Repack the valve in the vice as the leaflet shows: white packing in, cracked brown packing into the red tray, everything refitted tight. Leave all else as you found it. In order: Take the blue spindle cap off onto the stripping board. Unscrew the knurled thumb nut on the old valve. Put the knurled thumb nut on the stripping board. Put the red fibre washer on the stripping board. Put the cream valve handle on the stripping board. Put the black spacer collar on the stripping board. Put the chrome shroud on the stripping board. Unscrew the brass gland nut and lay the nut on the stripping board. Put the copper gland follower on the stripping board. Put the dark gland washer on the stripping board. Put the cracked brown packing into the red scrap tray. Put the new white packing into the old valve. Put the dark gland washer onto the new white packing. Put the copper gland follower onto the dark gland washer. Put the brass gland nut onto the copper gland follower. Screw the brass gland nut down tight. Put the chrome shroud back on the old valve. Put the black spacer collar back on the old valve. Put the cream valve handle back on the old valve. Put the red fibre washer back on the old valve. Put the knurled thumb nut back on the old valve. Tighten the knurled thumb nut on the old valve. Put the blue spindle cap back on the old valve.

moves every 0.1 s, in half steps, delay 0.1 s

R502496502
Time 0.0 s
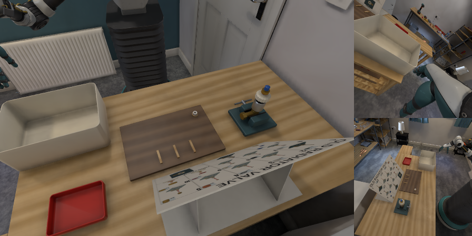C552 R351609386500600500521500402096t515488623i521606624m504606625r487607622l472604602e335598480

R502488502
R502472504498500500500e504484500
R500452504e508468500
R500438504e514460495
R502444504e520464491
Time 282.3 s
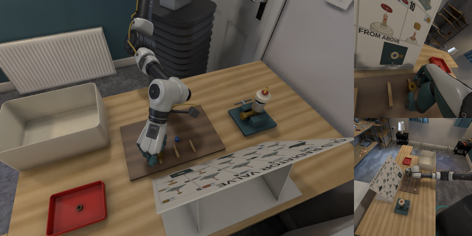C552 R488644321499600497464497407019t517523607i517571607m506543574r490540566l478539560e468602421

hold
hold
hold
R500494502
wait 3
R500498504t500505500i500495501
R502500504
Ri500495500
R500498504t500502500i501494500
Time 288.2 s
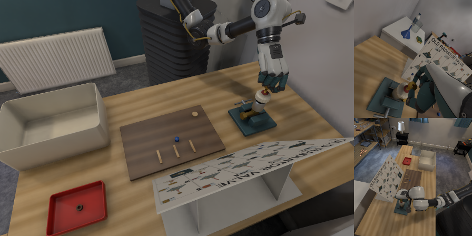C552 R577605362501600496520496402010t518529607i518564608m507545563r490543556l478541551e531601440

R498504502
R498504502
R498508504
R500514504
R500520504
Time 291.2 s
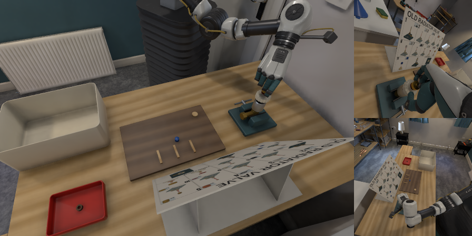C552 R581611364498600497452497413019t517523606i517572608m507543569r490541560l478540554e542591442

R468498507500492500500l500500503
R461496515500492500500i500498499r500500502l500500502
R467498529500492500500r500500502
R477496527500492500500i500496498l501500501
R478496489500492500500i500496498r500499501
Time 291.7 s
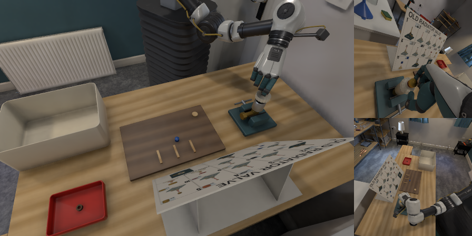C552 R577611366499600497458497409018t517524606i517572608m507543574r490541565l478540559e539597445

R476496449500492500500i500496499
R488496450500492500500
R511496486500492500500i500501501l500499500
R532494501498492500500
R542494496498492500500t505502499
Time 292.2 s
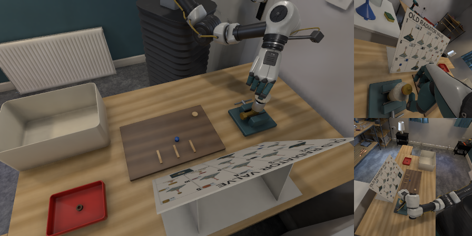C552 R573611360499600497464497407017t513523607i517568607m507543574r490540566l479539559e536597441

R537496481498492500500t508502499i500501500
R527496475498494500500t509503498
R518498513500494500500
R518498559500492498500t501502499
R504498560500492498500t498500500
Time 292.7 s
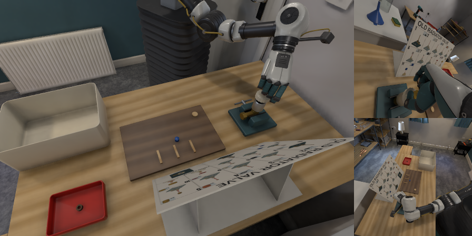C552 R581611358498600497471496404016t520525606i517569608m507543574r490540566l478539559e539592440

R485494523498492500500t497499501
R468496499500492500500
R456498504500492502500
R459498519500494500500
R471496521500494500500i499496499
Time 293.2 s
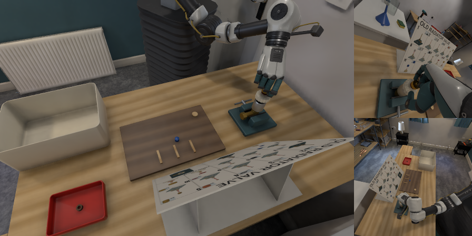C552 R578611364499600496478496402018t517524607i517572608m507543574r490540566l478539559e537600445

R483494485500492500500
R488494442500492502500
R500496448500492502500
R515498485500492500500i500501500
R532496509498492498500
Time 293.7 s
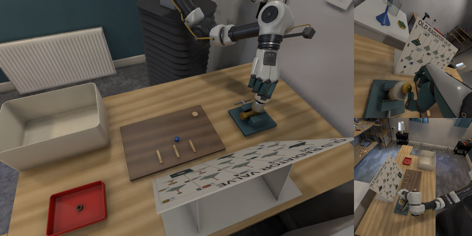C552 R573611359499600497484497401018t515522607i517568607m507543574r490540566l478539559e533600440

R542496506500492498500t505502499
R544496492500492498500t508501499
R537498485498492498500t511502498
R523500515498492500500t508505497
R508502558500492500500
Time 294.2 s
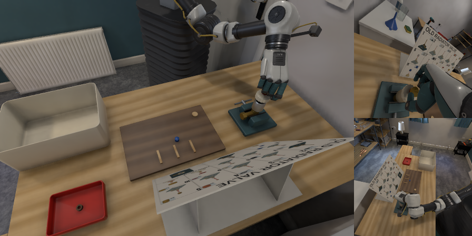C552 R581610359500600496492496400018t518523607i517569607m507543574r490540566l478539559e536597441

R492498556500492500500t498500500
R479494521500492500500t497499501
R468496495500492500500t497499501
R458498496500494502500
R456498510500494500500
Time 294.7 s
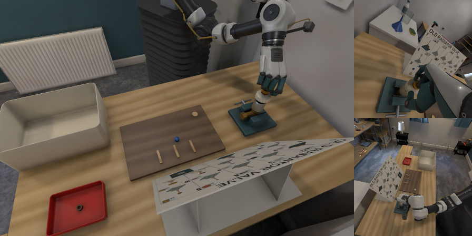C552 R580611365500600496499496400017t518525606i518572608m507543574r490540566l478539559e534602445

R469496515500494500500i499496500
R487494480500492500500
R502494442500492500500
R512496450500492500500
R518498491500492500500i500501500
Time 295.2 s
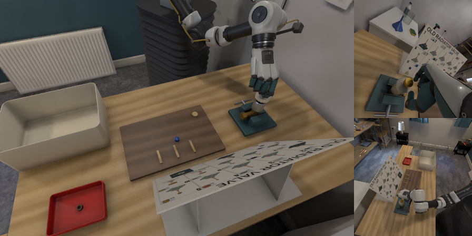C552 R574611361500600496505496400016t517525606i517569608m507543574r490540566l478539559e529603441

R531496515500492500500
R541496515500492498500
R546496502500492498500t507500500
R544498496498492498500t511501499
R525502521498492500500t511504498
